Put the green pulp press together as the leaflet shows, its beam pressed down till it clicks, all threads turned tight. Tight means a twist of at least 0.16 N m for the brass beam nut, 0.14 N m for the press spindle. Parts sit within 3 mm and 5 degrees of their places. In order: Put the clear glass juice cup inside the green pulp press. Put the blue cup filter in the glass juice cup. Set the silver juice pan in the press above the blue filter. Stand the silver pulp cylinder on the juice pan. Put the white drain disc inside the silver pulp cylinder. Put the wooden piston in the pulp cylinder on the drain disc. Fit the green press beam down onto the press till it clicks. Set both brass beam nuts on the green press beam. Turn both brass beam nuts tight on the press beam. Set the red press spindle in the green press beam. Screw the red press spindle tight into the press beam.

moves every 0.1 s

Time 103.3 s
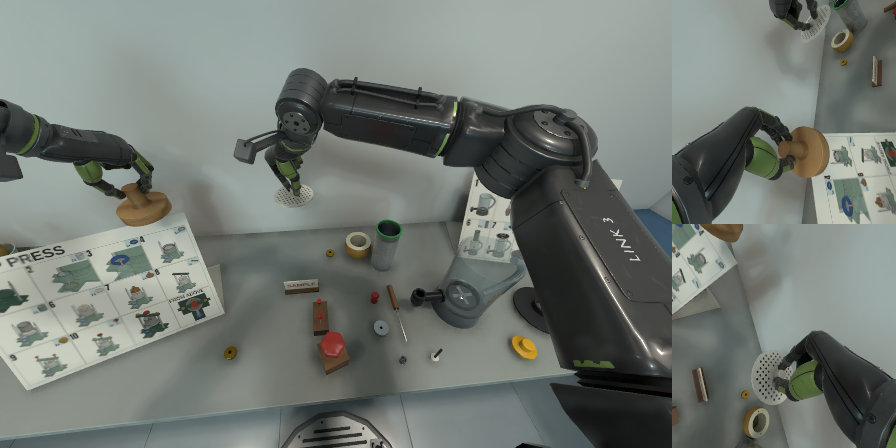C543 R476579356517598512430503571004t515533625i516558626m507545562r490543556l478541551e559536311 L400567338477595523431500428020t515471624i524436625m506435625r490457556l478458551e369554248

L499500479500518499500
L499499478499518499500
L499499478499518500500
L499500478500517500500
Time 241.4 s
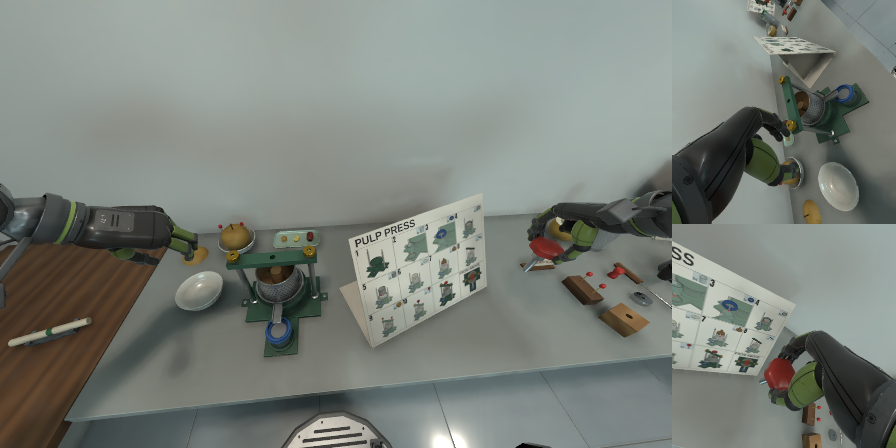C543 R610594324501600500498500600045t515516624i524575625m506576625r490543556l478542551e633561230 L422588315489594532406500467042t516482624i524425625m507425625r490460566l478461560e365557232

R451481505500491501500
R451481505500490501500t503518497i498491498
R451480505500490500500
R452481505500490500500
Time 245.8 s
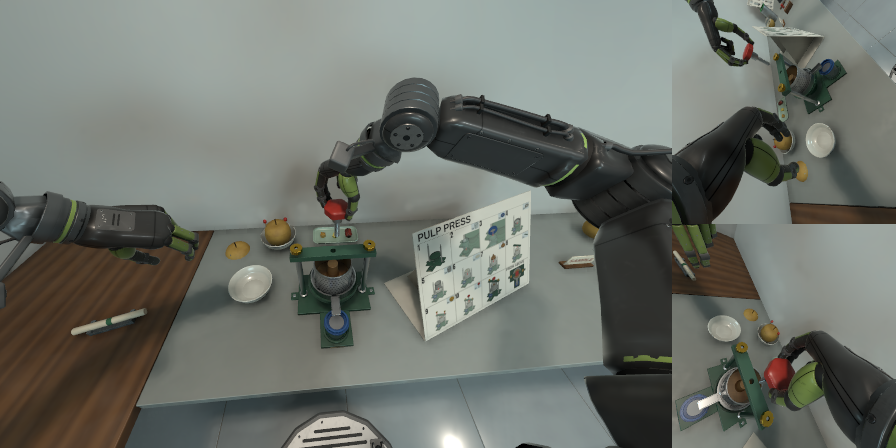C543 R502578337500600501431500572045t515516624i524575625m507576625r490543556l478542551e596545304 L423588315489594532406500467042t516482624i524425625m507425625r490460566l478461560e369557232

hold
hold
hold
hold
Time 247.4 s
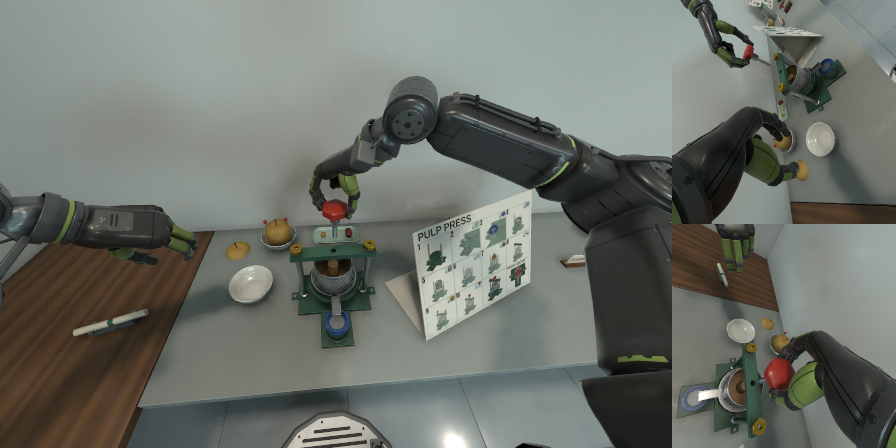C543 R500579337500600500412500548045t516516624i524575625m506576625r490543556l478542551e592549304 L422588314488594532406499467042t516482624i524425625m507425625r490460566l478461560e366557231

R499509499499482500500
R499513499500483500500
R500518499500488500500
R501519499500494500500e501508500
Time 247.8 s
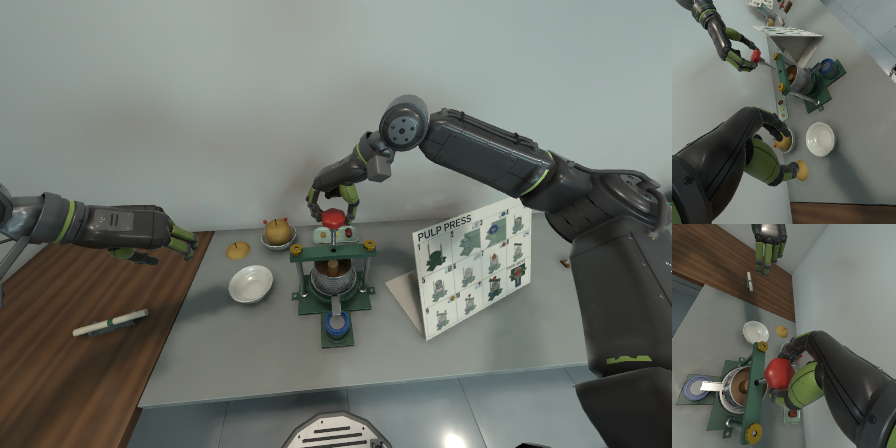C543 R499586337501600499404501529045t516516624i524575625m506576625r490543556l478542551e591554306 L422588314488594532406499467042t516482624i524425625m507425625r490460566l478461560e366557231

R501512499e500503500
R501503499
hold
hold
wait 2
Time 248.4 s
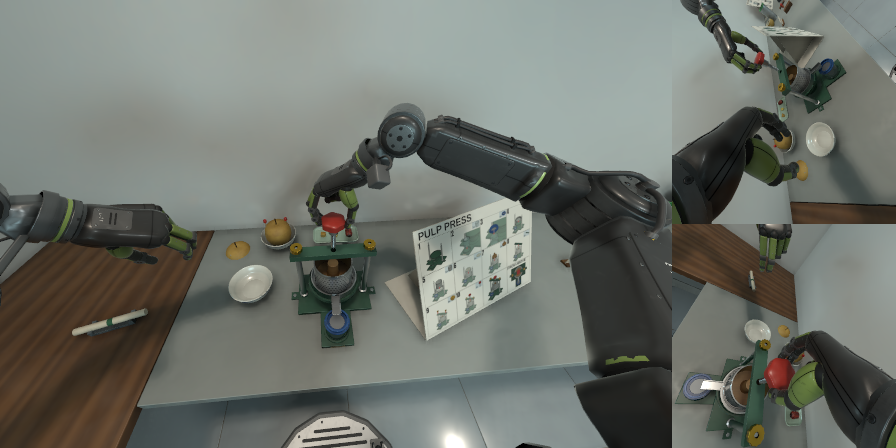C543 R499588337501600499404501528045t516516624i524575625m506576625r490543556l478542551e591555306 L422587314488594532406499467042t516482624i524425625m507425625r490460566l478461560e366557231

hold
R501499498
hold
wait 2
R501505499
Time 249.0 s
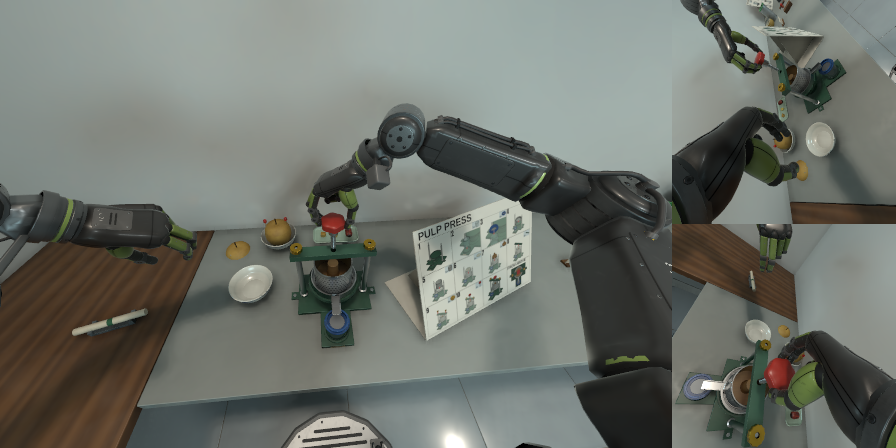C543 R499588337501600499404501528045t516516624i524575625m506576625r490543556l478542551e591555306 L422588314488594532406499467042t516482624i524425625m507425625r490460566l478461560e366557231

R501510499
R501511499
R501509499
R501511499
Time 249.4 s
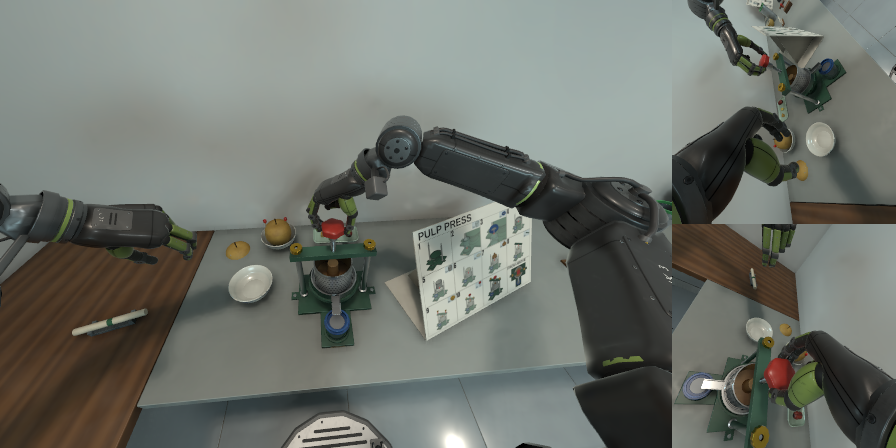C543 R499593337501600499404501528045t515516624i524575625m506576625r490543556l478542551e591557305 L422588314488594532406499467042t516482624i524425625m507425625r490460566l478461560e366557231

R501512499501499500500
R501511498
R501508499500500500500
R501504499
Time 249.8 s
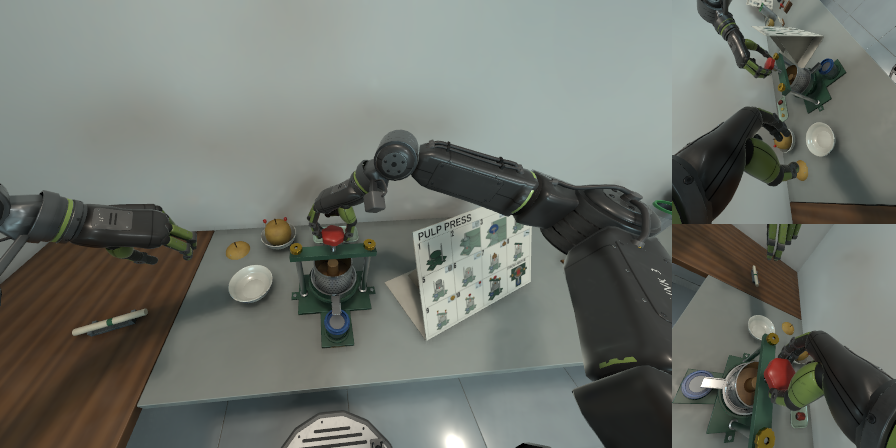C543 R499598337501600500404501527045t515516624i524575625m506576625r490543556l478542551e592560305 L422588314488594532406499467042t516482624i524425625m507425625r490460566l478461560e366557231

hold
hold
R501501499
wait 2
R501501499500519500500
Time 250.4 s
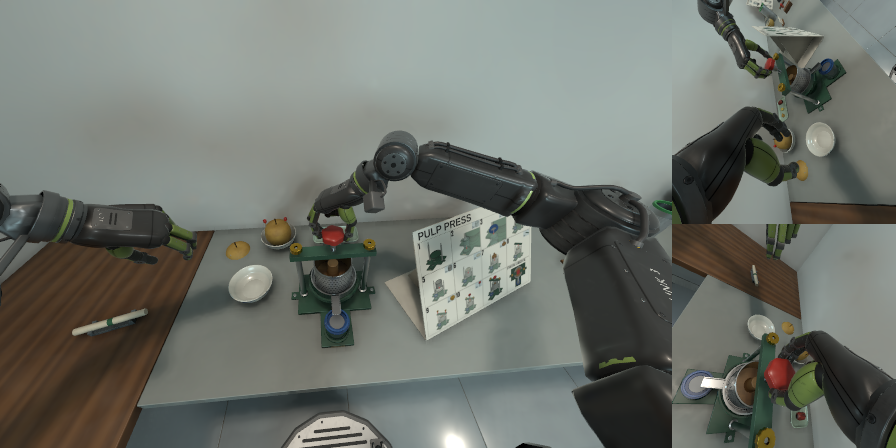C543 R499598337501600500404501527045t515516624i524575625m506576625r490543556l478542551e592560306 L422588315488594532406499467042t516482624i524425625m507425625r490460566l478461560e366557232

R501501499500537500500
R502501499500544500500e496493502
R502501499500546500500
R501502499500549500500
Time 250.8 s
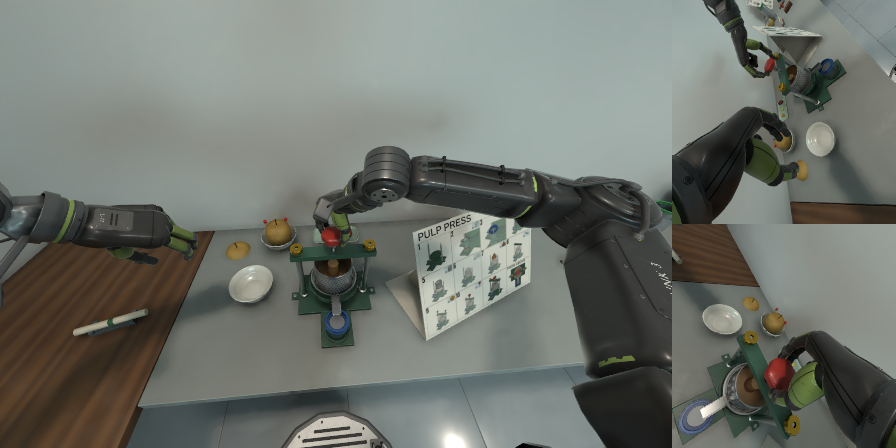C543 R499598337501600500444500583045t514516624i524575625m506576625r490543556l478542551e590557306 L422588315488594532406499467042t516482624i524425625m507425625r490460566l478461560e366557232

R501502499500552500500
R502501499500553500500
R502501499500554500500e453486513
R502501499500554499500e450469508
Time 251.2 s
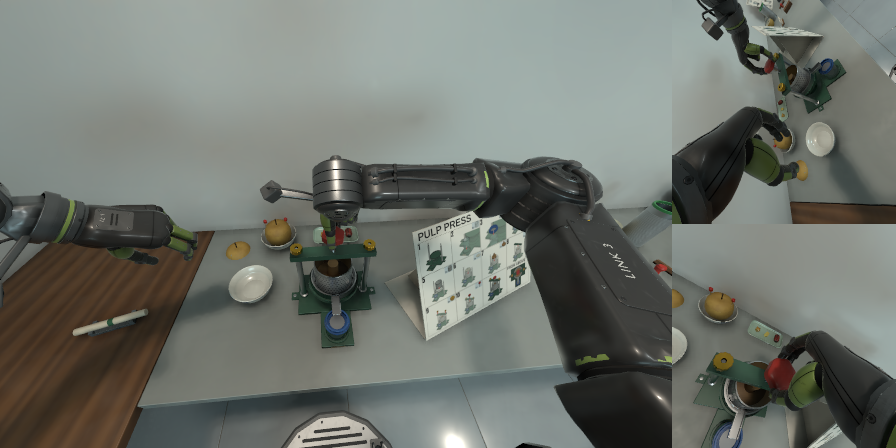C543 R499598338500600501520499598045t514516624i524575625m506576625r490543556l478542551e574553312 L422588315488594532406499467042t516482624i524425625m507425625r490460566l478461560e366557232

R502501499500554499500e449458502
R502501499500555499500e449457496
R502501498500555499500t504518497i498490498e449461491
R502501498500554499500e452468488
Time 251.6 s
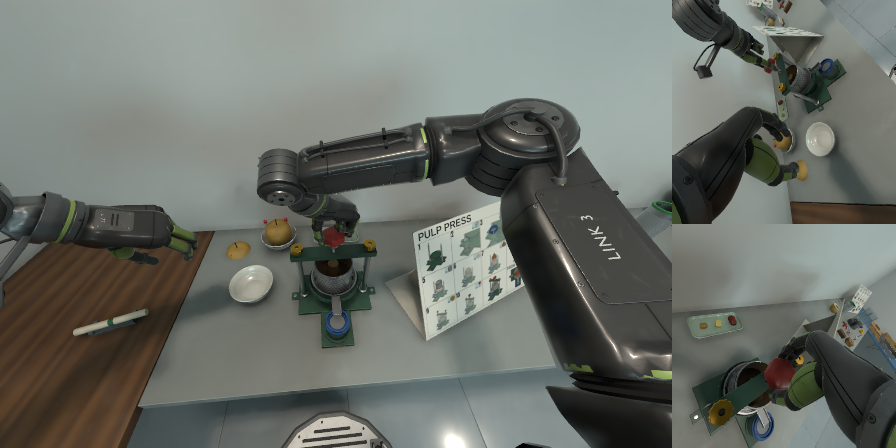C543 R499598338501600502585498552045t515516624i523575625m506576625r490543556l478542551e553535311 L422588315488594532406499467042t516482624i524425625m507425625r490460566l478461560e366557232

R502501499500554500500e458482490
R502500499500549500500e473509500
R502500499500537500500
R502500499500526500500
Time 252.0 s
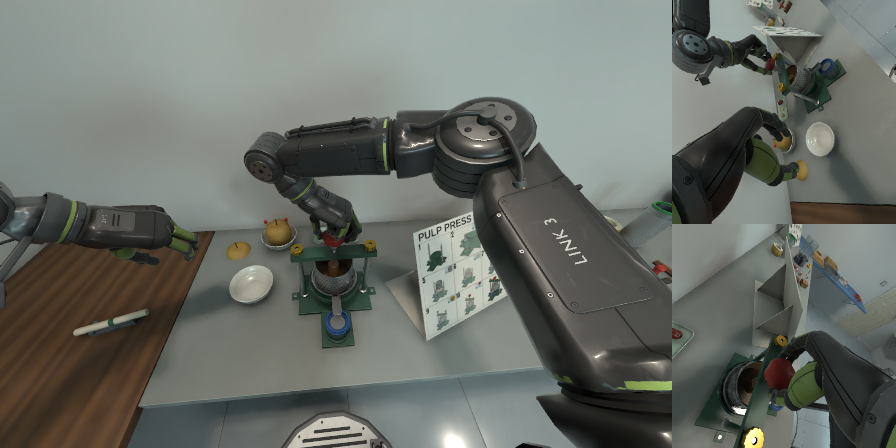C543 R500598338502600502600498491045t515516624i523575625m506575625r490543556l478542551e541535310 L422588315488594532406499467042t516482624i524425625m507425625r490460566l478461560e366557232

R501501498500522499500e485496495
R501501498500522499500e475477485
R501501499500518500500t501510499i500495500m500496500e475476483
R501500499500509501500t499501500i500499500m500499500
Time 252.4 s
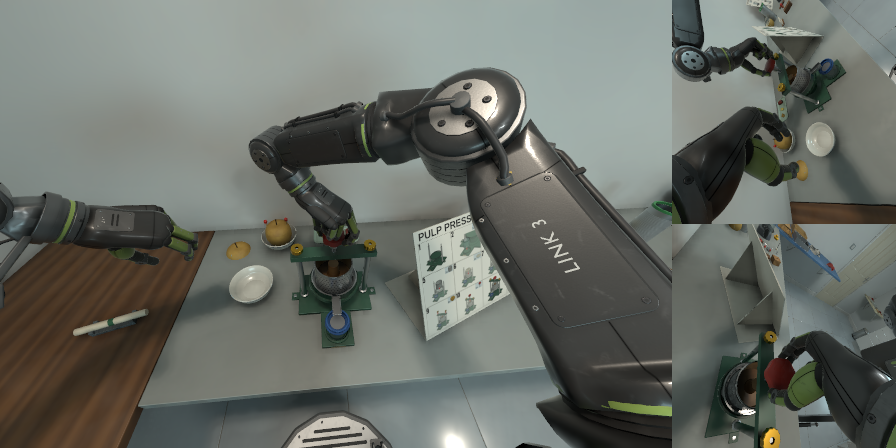C543 R500597338503600502593498464046t516515624i523576625m506576625r490543556l478542551e534528305 L422588314488594532406499467042t516482624i524425625m507425625r490460566l478461560e366557232

Rt499498500i500502500m500502500
R502501499500501500500t499496500i499503500m500504500
Rt500493500i500507500m500508500r500499502l500499501
Rt500494500i500507500r500498504l500499504
